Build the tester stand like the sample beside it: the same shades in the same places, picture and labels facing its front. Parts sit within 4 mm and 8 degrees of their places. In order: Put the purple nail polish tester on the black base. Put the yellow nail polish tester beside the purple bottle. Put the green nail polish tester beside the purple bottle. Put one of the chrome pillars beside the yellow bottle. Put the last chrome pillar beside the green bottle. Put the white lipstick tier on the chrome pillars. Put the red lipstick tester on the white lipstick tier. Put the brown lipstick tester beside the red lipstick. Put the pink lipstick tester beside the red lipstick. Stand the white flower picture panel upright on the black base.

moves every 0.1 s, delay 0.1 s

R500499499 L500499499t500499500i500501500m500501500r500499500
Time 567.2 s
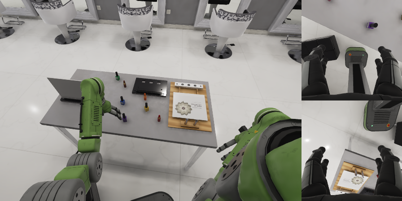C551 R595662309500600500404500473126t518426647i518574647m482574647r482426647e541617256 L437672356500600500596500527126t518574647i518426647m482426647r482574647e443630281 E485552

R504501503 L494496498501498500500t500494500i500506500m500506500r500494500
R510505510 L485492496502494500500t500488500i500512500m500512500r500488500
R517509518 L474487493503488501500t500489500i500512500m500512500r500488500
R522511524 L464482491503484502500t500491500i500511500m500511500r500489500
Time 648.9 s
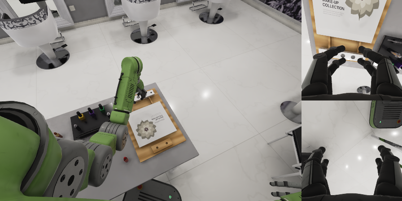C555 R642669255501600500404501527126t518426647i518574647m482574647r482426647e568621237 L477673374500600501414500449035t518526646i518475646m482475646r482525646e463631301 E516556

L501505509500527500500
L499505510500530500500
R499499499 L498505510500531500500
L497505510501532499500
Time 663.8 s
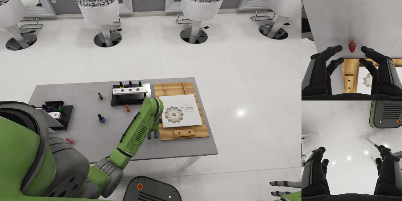C555 R642670255500600500404500527126t518426647i518574647m482574647r482426647e568621237 L500695330500600500493500600042t518528647i518470647m482472647r482529647e458642266 E516556

L499511499t500499500i500503500m500502500r500498500
Li500502500
Lm500497500
hold
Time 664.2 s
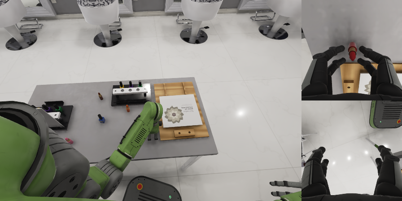C555 R642670255500600500404500527126t518426647i518574647m482574647r482426647e568621237 L500699330500600500493500600036t518526647i518474647m482475647r482525647e458642265 E516556

hold
Lt500494500i500505500m500505500r500494500
Lm500504500
Lt500494500i500505500m500504500
Lt500494500i500505500m500505500r500494500
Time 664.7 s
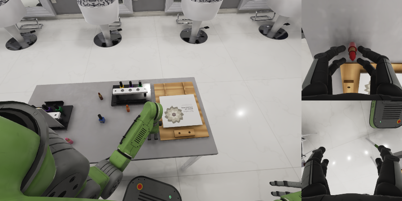C555 R642670255500600500404500527126t518426647i518574647m482574647r482426647e568621237 L500699330500600500493500600026t518521647i518478647m482478646r482521647e458642265 E516556

Lt500494500i500505500r500494500
Lt500494500i500505500m500504500r500494500
Lt500494500i500505500m500505500r500494500
Lt500500499i500500499r500494499
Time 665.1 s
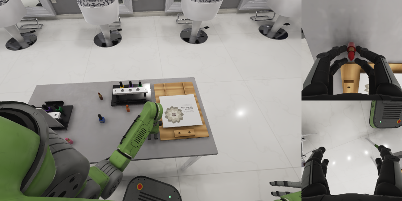C555 R642670255500600500404500527126t518426647i518574647m482574647r482426647e568621237 L500699330500600500493500600018t518515648i518482647m482483646r482514647e458642265 E516556

Li500500499m500505500r500494499
Lm500505500r500495500
Lm500505500r500496500
Lm500505500r500496500
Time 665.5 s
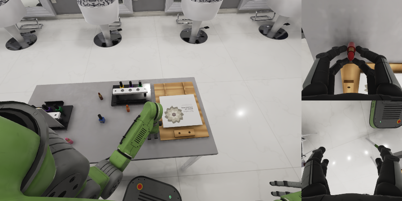C555 R642670255500600500404500527126t518426647i518574647m482574647r482426647e568621237 L500699330500600500493500600020t518516646i518481646m482488647r482508647e458642265 E516556

Lm500505500r500496500
Lm500505500
Lm500505500
Lt500497499i500504499m500504498r500496498
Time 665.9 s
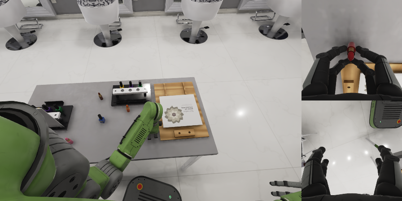C555 R642670255500600500404500527126t518426647i518574647m482574647r482426647e568621237 L500699330500600500493500600020t518516646i518481646m482492647r482506647e458642265 E516556

Lt500494498i500510497m500508495r500490495
Lt500491497i500514495m500512493r500486493
L499496499
L499490499t500491497
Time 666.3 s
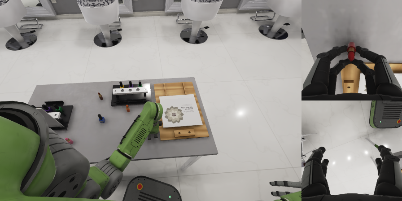C555 R642670255500600500404500527126t518426647i518574647m482574647r482426647e568621237 L500698330500600500493500600016t518515646i518483646m482493646r482504646e458642265 E516556

L499480499
L499469500
L496460505
L492454515
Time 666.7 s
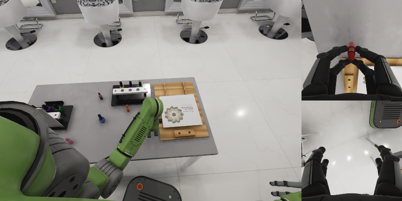C555 R642670255500600500404500527126t518426647i518574647m482574647r482426647e568621237 L499686331500600501493499600016t518515646i518483646m482493646r482504646e459640267 E516556

L487458528
L481468541
L476478549
L474486552
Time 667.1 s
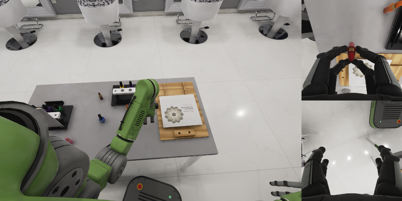C555 R642670255500600500404500527126t518426647i518574647m482574647r482426647e568621237 L492672347500600500493500600016t518515646i518483646m482493646r482504646e463634280 E516556

L474489552
L474490552
L474490552
L474490552
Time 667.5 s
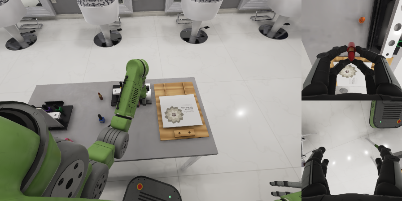C555 R642670255500600500404500527126t518426647i518574647m482574647r482426647e568621237 L481668369500600499493501600016t518515646i518483646m482493646r482504646e464627297 E516556

L475491551
Re500501500 L477492549e495472540
L479496543
L483503535
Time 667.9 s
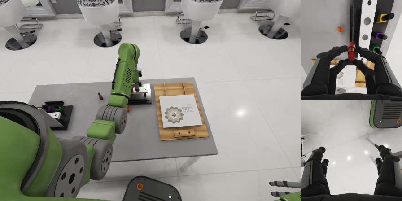C555 R642671255500600500404500527126t518426647i518574647m482574647r482426647e568622236 L471666389500600499493501600016t518515646i518483646m482493646r482504646e462617314 E516556

L488509523
L495511511
L499510502
L500506500
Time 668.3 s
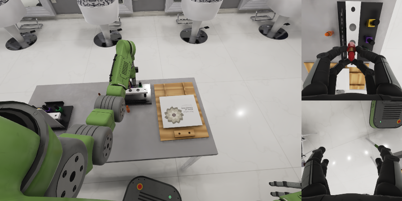C555 R642671254500600500404500527126t518426647i518574647m482574647r482426647e568622236 L468670396500600499493501600016t518515646i518483646m482493646r482504646e461615319 E516556

L500503499
L499502499
hold
hold
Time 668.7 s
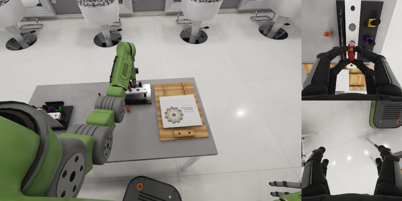C555 R642671255500600500404500527126t518426647i518574647m482574647r482426647e568622236 L468671396500600500493500600016t518515646i518483646m482493646r482504646e460615319 E516556

L500499499
hold
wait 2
L500505500500500499500e500505502
L500510500
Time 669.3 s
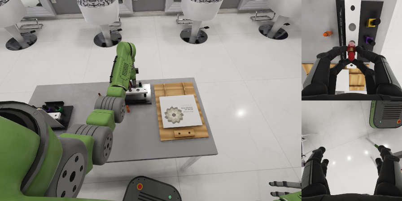C555 R642670255500600500404500527126t518426647i518574647m482574647r482426647e568622236 L468671396500600500493500600016t518515646i518483646m482493646r482504646e460615320 E516556

L500513500500500499500
L500511500
L499512498
L499510498
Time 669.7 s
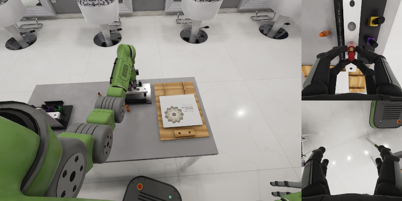C555 R642669255500600500404500527126t518426647i518574647m482574647r482426647e568622236 L469676396501600500493500600016t518515646i518483646m482493646r482504646e460616319 E516556

L499506499
L500502500
hold
hold
